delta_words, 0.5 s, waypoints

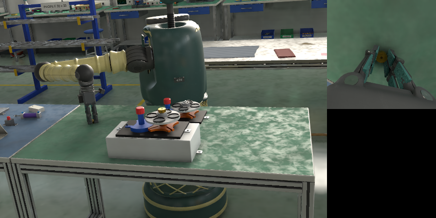R -414 701 1873, 1 100 0, 29 0 -96, 25. Base. Camera 721, -3 34 94, 100 9 0

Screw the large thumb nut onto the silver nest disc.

R right 35 up 43 near 4 ccw 6 close 24 B500500500
